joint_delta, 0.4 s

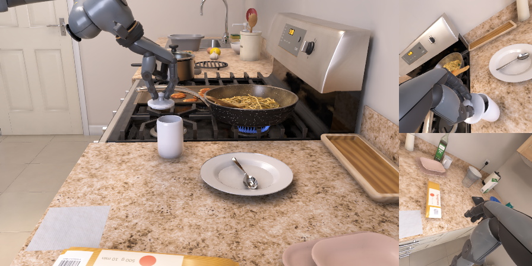R joints 83 47 -62 87 -118 79 -123, 627 -23 1153, 0 0 -100, 100 0 0, 96, tips 17 -13 122, 29 106 123, 6 107 125, -18 107 121. L joints 56 92 -67 115 57 -86 111, 553 450 1076, 0 0 -100, -37 -93 0, 10, tips 17 -32 123, 25 -59 125, 6 -59 125, -14 -42 57. Torso joints 740. Camera 1201 -97 1302, -64 67 -36, 72 69 0

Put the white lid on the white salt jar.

R500500500499500500500500 L503484500458494511476490t501493498i500505499m500504498r500500500
